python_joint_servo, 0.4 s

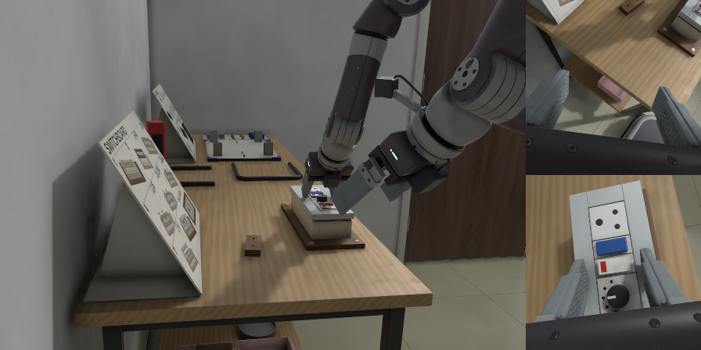R joints 9 39 64 65 93 -39 162, 402 -384 88, 3 -64 -77, -100 -3 -1, 58. L joints -1 5 77 76 96 37 33, 446 49 209, 34 -60 -72, -87 -50 1, 94. Torso joints 820. Base. Camera 678 658 398, -13 -96 -25, -99 13 2
right.servo_j([0.155, 0.683, 1.116, 1.128, 1.630, -0.683, 2.824])
right.gripper.move(0.058)
left.servo_j([-0.020, 0.093, 1.336, 1.333, 1.667, 0.642, 0.573])
left.gripper.move(0.094)
torso.move(0.820)
base.move(0.000, 0.000, 0.000)

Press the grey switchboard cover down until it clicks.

right.servo_j([0.158, 0.713, 1.119, 1.103, 1.619, -0.676, 2.837])
left.servo_j([-0.021, 0.098, 1.331, 1.331, 1.663, 0.640, 0.580])
torso.move(0.819)
